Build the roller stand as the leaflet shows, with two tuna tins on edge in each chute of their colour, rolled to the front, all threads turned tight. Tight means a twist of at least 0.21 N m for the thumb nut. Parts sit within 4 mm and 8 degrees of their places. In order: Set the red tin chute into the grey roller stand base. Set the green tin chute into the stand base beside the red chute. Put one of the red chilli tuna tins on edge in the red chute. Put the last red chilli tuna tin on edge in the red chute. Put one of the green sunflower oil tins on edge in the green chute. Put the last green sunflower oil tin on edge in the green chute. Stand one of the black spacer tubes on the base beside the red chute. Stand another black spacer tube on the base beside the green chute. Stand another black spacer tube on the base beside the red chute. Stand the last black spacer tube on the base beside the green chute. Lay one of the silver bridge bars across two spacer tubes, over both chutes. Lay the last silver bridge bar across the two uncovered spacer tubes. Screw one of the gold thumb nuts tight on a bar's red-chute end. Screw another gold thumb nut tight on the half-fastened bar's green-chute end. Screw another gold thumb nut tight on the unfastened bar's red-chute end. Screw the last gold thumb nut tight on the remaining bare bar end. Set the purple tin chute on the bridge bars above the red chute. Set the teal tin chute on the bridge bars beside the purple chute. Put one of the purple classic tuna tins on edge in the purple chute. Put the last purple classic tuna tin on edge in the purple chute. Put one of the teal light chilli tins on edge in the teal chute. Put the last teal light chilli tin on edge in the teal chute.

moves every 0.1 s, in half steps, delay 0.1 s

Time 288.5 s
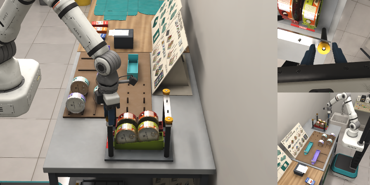C532 R467716543499600500553501415040e407599579

R500500498502394500500
R500498498502394500500
R500498500500394500500
R500500502500394500500
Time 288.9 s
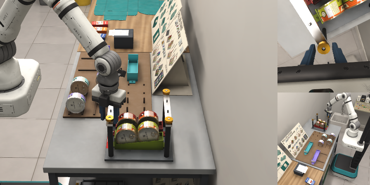C532 R467716543499600500598501478040e407599579

R500500500500394500500
R500500498500394500500
R500500500500392500500
R500498502500392500500
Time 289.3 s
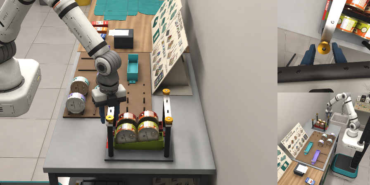C532 R467716543499600500583501555040e407599580

R500498500500394500500
R500500500500394500500
R500500500500394500500
R500500502500394500500
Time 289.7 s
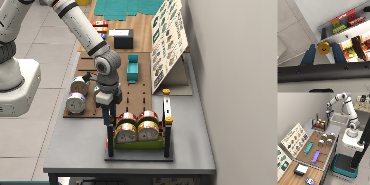C532 R468716543500600500518500598040e406598580

R500500500500394500500
R500500500500394502500
R500500500500394500500
R500498500500394500500
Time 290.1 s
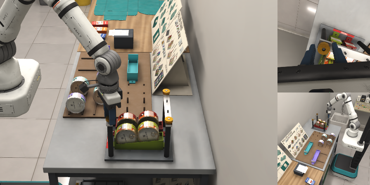C532 R468716544500600500442500582040e406598580

R498498500500394500500
R500500500500392500500
R500500500500392500500
R500500500500394500500
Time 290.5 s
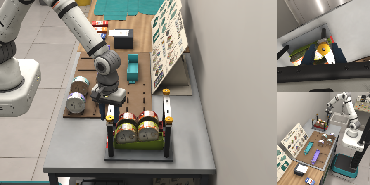C532 R468716544500600500401500515040e406598580

R500498500500394500500
R500500500500394500500
R500500500500402500483
R498500500500444500500
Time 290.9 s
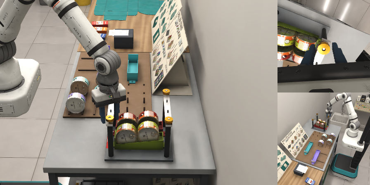C532 R468716544500600500419500442039e406598580

R500498500500488500500
R500500500
hold
hold
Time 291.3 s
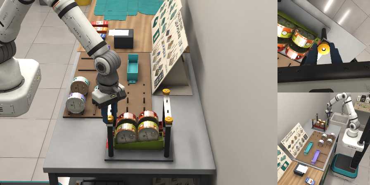C532 R467716544500600500422500437027e406598580

R500500500500502500495
hold
hold
R500500500500544500500
R500500500500590500500
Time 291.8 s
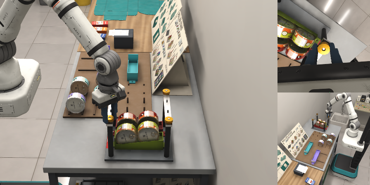C532 R467716544500600500414500448027e406598580

R500500500500606500500
R500500500500606500500
R500500500500606500500
R500500500500606500500
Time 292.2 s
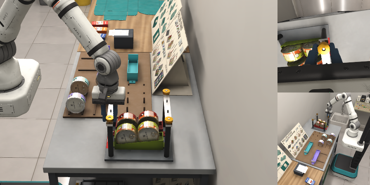C532 R468716544500600500403500525027e406598580

R500500500500606500500
R500500500500606500500
R500500500500606500500
R500500500500608500500
